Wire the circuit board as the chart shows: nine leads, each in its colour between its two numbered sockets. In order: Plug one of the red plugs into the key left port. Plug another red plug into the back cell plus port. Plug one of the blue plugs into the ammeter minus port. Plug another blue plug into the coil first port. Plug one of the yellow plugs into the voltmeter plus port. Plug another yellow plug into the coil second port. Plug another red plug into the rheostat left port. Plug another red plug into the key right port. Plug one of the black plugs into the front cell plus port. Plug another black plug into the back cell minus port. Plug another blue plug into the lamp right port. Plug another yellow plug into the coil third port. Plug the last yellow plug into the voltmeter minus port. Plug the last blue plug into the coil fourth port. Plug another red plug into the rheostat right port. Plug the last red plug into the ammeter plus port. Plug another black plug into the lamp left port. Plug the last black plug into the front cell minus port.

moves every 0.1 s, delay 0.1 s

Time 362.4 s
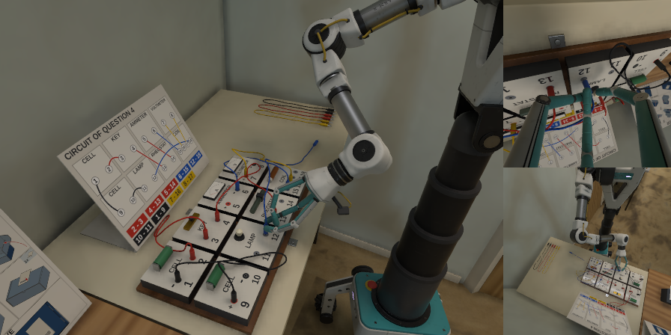C536 R509655405426567497446437444021t500495699i521513699m518489678e549572490

R501499499
Rt500504498i489493496
Ri488493496
Rt500503499i488493496
Ri489493495
Rt500502500
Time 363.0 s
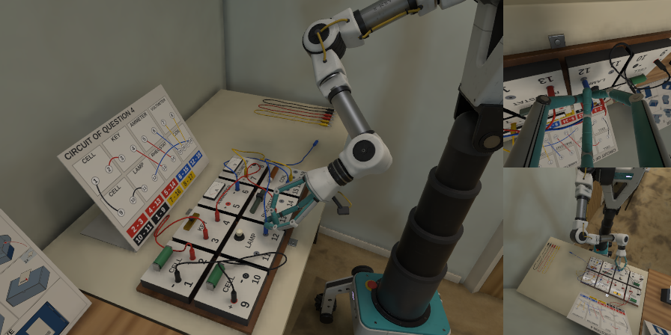C536 R509655405426567497446437444012t500497698i512507697m518489678e549572490

Rt500504500
Rt500505500i490494496
Rt500506499
Rt500506497
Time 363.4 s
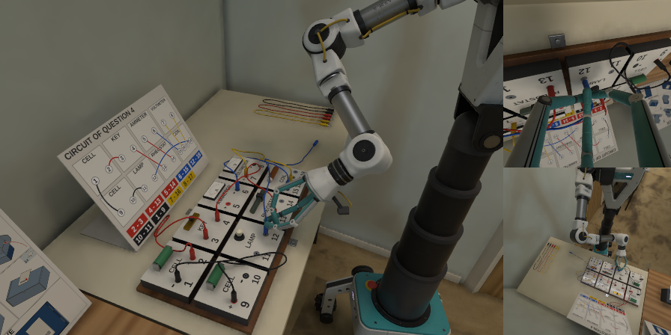C536 R509655406426567497446437444011t500498699i512507696m518489678e549572490

hold
hold
hold
R501501498t500499500
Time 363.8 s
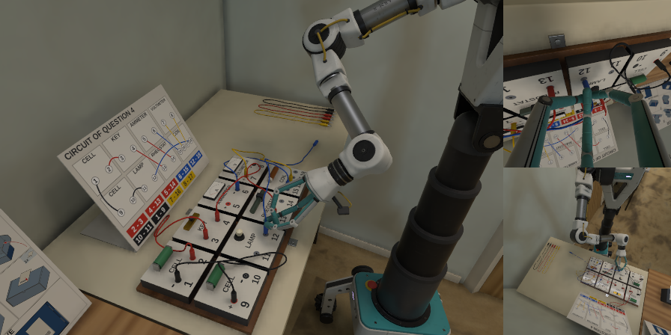C536 R509655405426567497446437444011t500499698i512507696m518489678e549572490

R502503498t500498500
R502505498
R502507498t500498500
R502508498
R502508499t500497501
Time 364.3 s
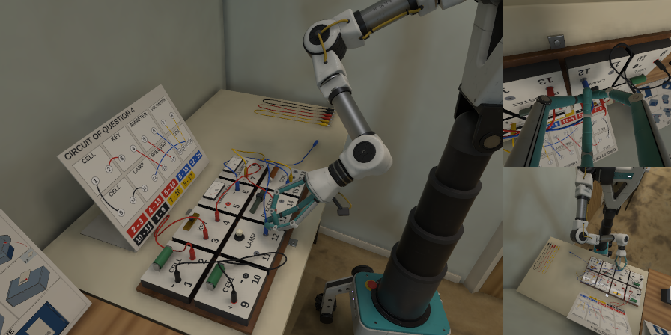C536 R509655405425566497446437444011t500499697i512507696m518489678e549573490

R503509499
R502510499500500499500e506510503
R502511499e509514505
R502511499e511516505
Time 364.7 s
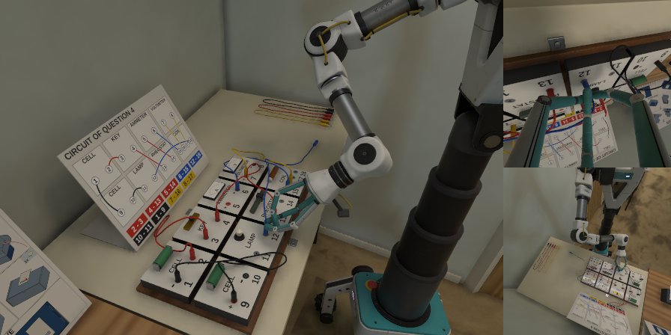C536 R509656405425566497447437444012t500501696i512509696m519490678e551575490

R502511498t500495503
R503511498t500492505
Rt500490506
Rt500487507
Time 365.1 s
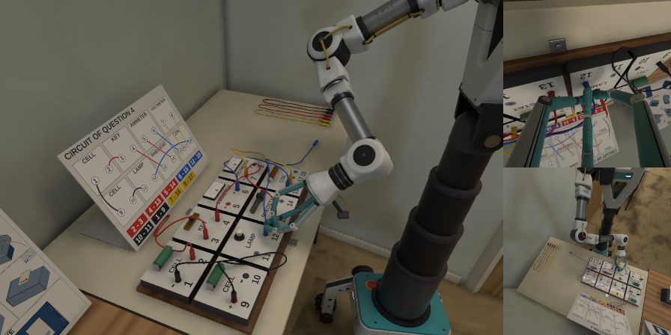C536 R509657406425566497447436444014t500503696i512510696m519491678e553578491

R501507497t500483507
R500503497t500479508
R500500497
R500498498
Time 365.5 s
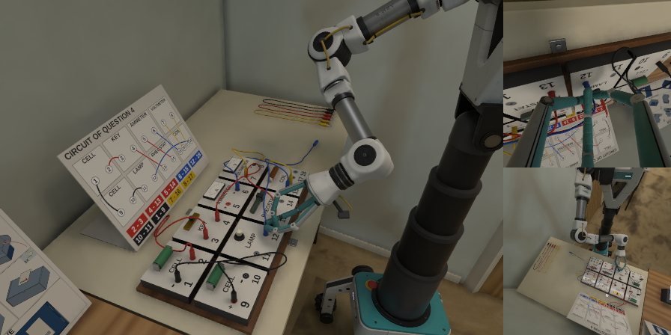C536 R509657405425566497447436444012t500501698i512508696m518490679e552577491

Rt500500498
Rt500503495
Rt500503495
Rt500506494
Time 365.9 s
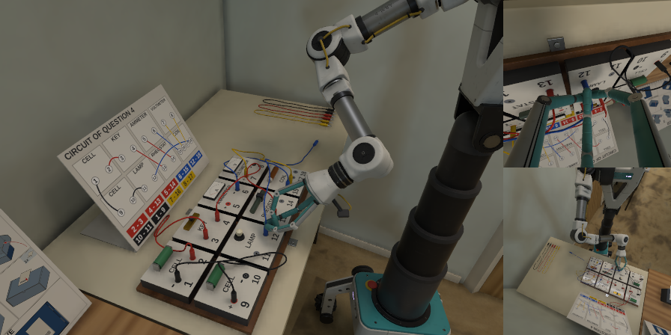C536 R509656405425567497446437444012t500496697i511505695m518490679e552577491

Rt500509496
Rt500512497
Rt500512499i513506499
Ri511503497
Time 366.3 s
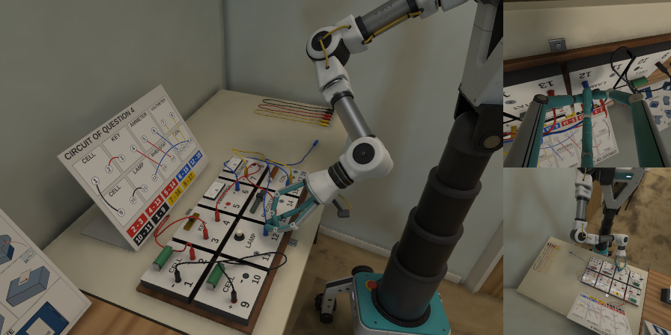C536 R509657405426567497446437444011t500498696i511508696m518490679e552577492

Ri511502496
Ri509505500
Rt500505498i504504503
Ri501503503
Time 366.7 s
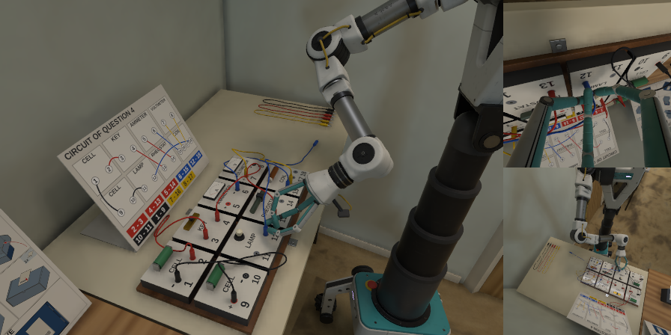C536 R509657405426567497446437444022t500503696i525513693m519491679e552577492

hold
hold
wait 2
R506492499
R513483500
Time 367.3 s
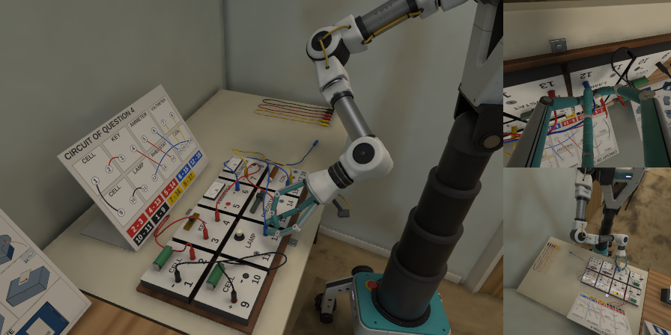C536 R509657405426567497446437444022t500503696i525514695m519491679e552577492

R517467503500500499500i499499501e494489510
R518454508499501497500i499499503e491481517
R516448522499501493500e491473533
R515450537499501489500i499500503e496469549
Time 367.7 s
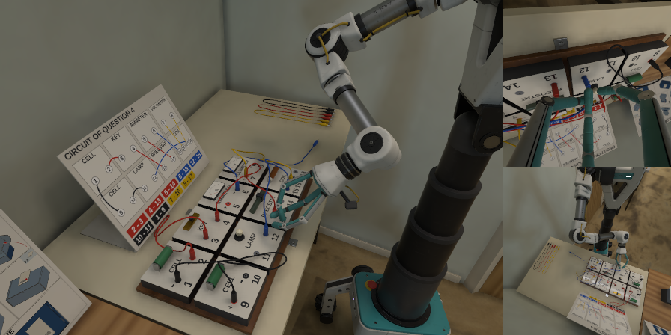C536 R514647407427568496445438444023t500505696i524513697m519492679e550573496

R516460553499501486500e504468565
R517471563498502484500e513468575
R518482569497502483500e522467580
R518489572497502482500e531465582
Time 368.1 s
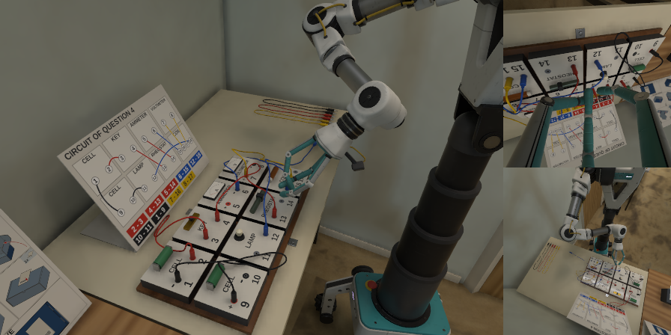C536 R520635423438578495435446446022t500505696i524514699m519492679e553563518

R518493572497502481500e538462581
R518495572498502480500
R518496572497502479500
R518497571497501478500
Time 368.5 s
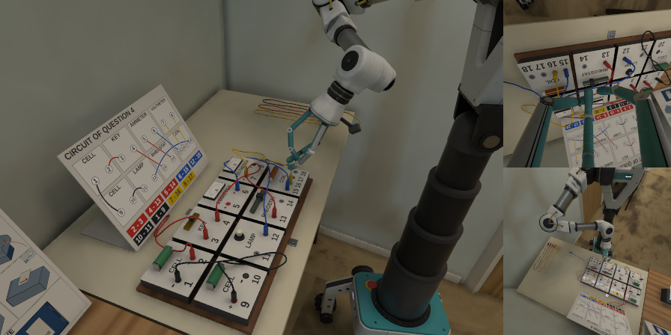C536 R527634447456589494424459449022t500505696i523514699m519492679e566551543

R518497571497502477500e556456559
R517497571497502477500e555456550
R517497571497502477500e553460541
R516498572496502477500e551467533
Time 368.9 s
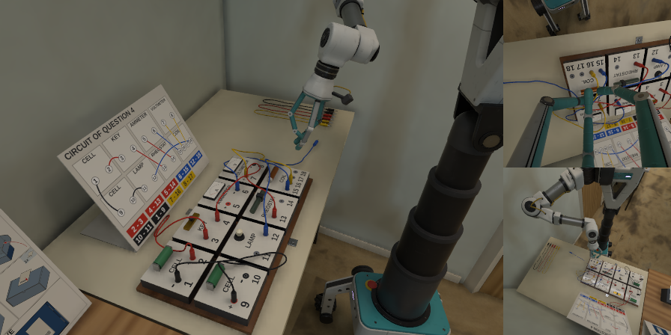C536 R534634470478597491416477452022t500505696i523514699m519492679e584538559

R517498572496502476500e547473527
R517498572496502476500e540479520
R517498571497502476500e532482515
R517500571497502477500
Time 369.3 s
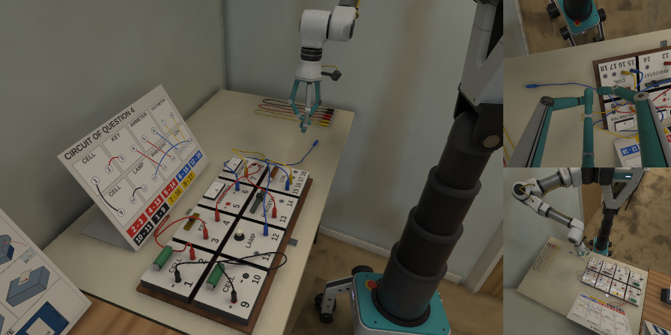C536 R541635493503599486411496454022t500505696i523514699m519492679e598530567

R517501571497502477500
R518504571497502477500
R518508571497501477500
R518513570497501478500e494502498
